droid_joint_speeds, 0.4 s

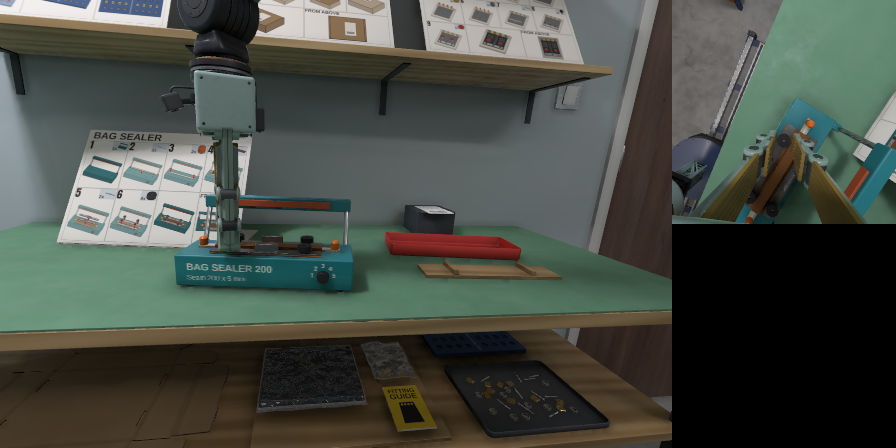R joints 35 35 103 0 41 -51, 649 -435 94, 0 0 -100, 27 -96 0, 31. Torso joints 25. Base. Camera 540 101 237, -14 -96 -23, -99 13 4

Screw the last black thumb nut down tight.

[0.00, -0.01, 0.01, -0.01, -0.02, -1.50, 0.83, 0.000, 0.000, 0.000, 0.000]
